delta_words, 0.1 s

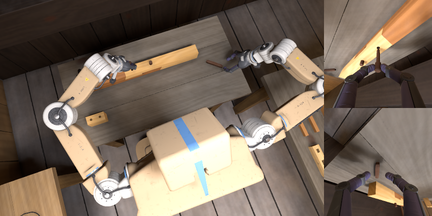R 332 1055 464, -47 87 18, -35 0 -94, 35, tips 0 -26 146, 0 25 147. L -151 975 428, 23 88 41, -90 3 43, 9, tips 0 13 145, 0 -12 147. Base. Camera 1116, 0 98 22, 100 0 0

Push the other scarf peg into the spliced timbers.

R right 0 tipaway 0 open 1t500500500i500500500 L down 12 tipaway 0 close 9t500477488i500536478 B500500500
